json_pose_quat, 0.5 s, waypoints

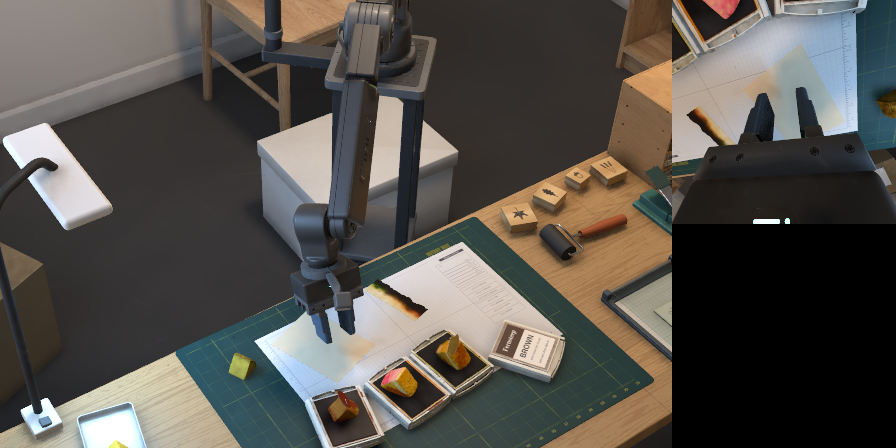R 617 31 813, 28 23 -93, 63 -78 -1, 30. Camera 1789 246 2117, -73 -13 -67, -19 98 1
{"arm": {"position": [0.617, 0.031, 0.813], "rotation": [0.064, -0.927, -0.327, -0.173], "gripper": 0.030}}

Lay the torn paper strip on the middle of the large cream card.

{"arm": {"position": [0.619, 0.016, 0.782], "rotation": [0.062, -0.927, -0.325, -0.175], "gripper": 0.029}}
